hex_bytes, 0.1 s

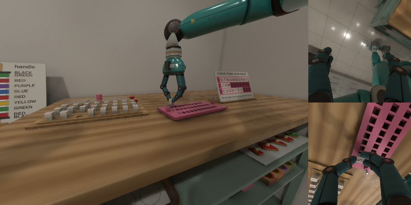R 73 80 408, 1 100 -3, 74 -2 -67, 11, tips 0 -15 145, 12 10 145, -12 15 147. L -368 -122 -198, 0 100 0, 70 0 72, 126, tips 0 75 145, 12 -74 147, -12 -74 147. Base. Head -46 14. Camera 136, 0 24 97, 100 0 0

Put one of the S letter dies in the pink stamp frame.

8007FF81A800800800FFF800800800800800800800800800800800800800800800000800800800800800800800800800800800800800800
